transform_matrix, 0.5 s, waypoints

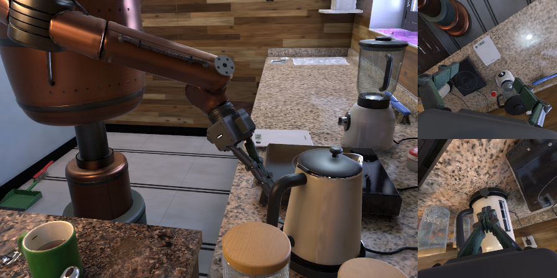R 627 223 961, 60 23 -77, -36 93 0, 0. L 254 629 1341, 0 0 -100, 0 100 0, 138. Camera 1106 -242 1352, -78 50 -38, 55 83 -3
right matrix: -0.717 -0.357 0.599 0.627 -0.274 0.934 0.228 0.223 -0.641 0.000 -0.768 0.961; gripper: 0.000
left matrix: -1.000 0.000 0.000 0.254 0.000 1.000 0.000 0.629 0.000 0.000 -1.000 1.341; gripper: 0.138

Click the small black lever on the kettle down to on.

right matrix: -0.716 -0.358 0.600 0.633 -0.274 0.934 0.231 0.225 -0.642 0.001 -0.766 0.896
left matrix: -1.000 0.000 0.000 0.253 0.000 1.000 0.000 0.628 0.000 0.000 -1.000 1.341
